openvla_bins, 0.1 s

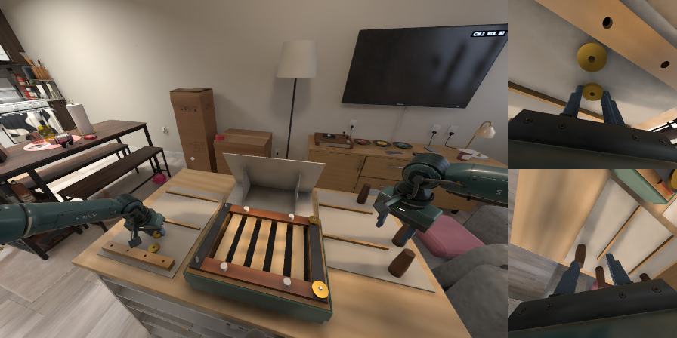R 385 172 472, 14 81 57, -50 -44 74, 50. L -382 251 667, 0 67 75, -100 1 -2, 34. Base. Camera 582, 0 -86 -52

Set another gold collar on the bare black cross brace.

128 128 128 128 128 128 116 128 128 128 128 128 128 0 128 128 128
